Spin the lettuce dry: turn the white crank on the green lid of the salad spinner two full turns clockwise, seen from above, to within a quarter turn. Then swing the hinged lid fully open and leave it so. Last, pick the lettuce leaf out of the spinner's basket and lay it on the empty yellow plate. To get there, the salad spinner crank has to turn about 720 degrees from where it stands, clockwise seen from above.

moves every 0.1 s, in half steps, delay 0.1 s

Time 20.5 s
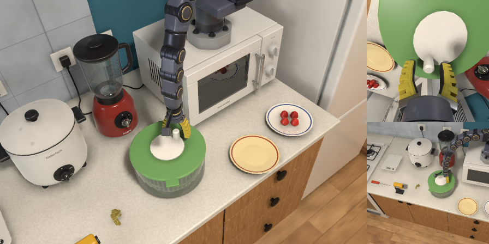C547 R482703434500600500404500528048e490608449

R502456472489424499500e467458502
R502472459483444499500e476476494
R504492452479470494500e487494485
R506502448478482492500e494508487
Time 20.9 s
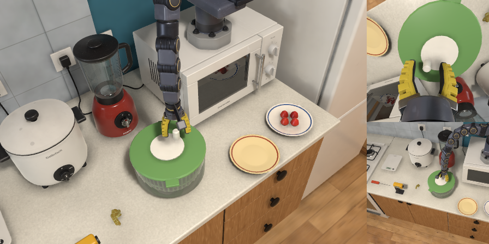C547 R482695427503599490402501482048e483600449

R504502446478484492500e504514492
R505500444478482492500e514520498
R505500441475480492500e524526501
R505500441474480494500
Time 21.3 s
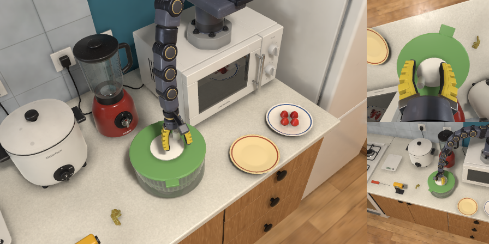C547 R483696415511596474405502469048e484603446

R506500424468476496500
R509504409464474501500e527546477
R513512416473480530500e552536469
R514526436488492563500
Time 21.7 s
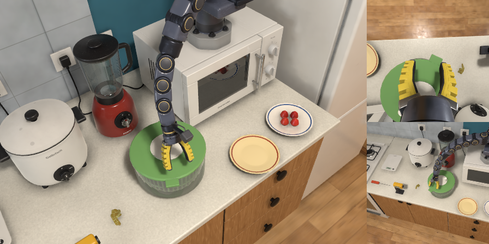C547 R484697398515588455412491454048e490611444

R513524463496500564500
R510518484500504547500
R506514492501506536500e537510476
R504510492500504534500e534514479
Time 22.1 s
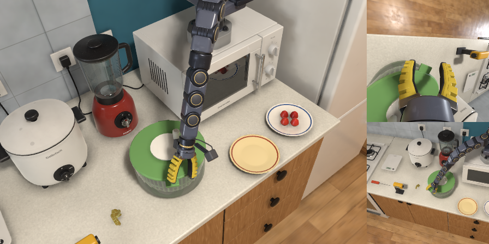C547 R486701390479586454423456453048e506616436

R505512496503504534500e537522485
R503514495501506536500e542532488
R505516493502508540500
R506512495503506531500
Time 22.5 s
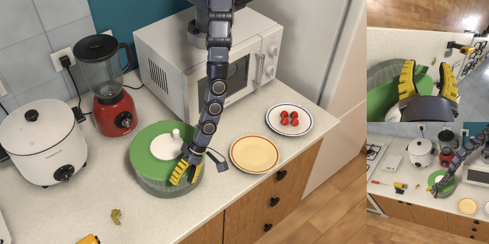C547 R487705389451576457438436455048e517624433

R506504498502502514500
hold
R502500499498500501500
hold
